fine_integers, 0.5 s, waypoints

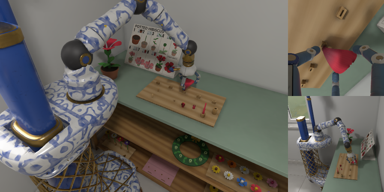R 570 -274 70, 27 1 -96, 96 2 27, 82, tips 0 -48 146, 43 24 147, -43 24 147. Camera -336 -548 669, 67 43 -61, 54 -84 0
57031,-27395,6962,20564,20961,2977,8168,0,-4761,14646,4324,2408,14702,-4334,2372,14692

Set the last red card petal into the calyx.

56924,-27383,7715,20568,20962,2975,7928,0,-4741,14645,4138,2387,14696,-4117,2404,14685
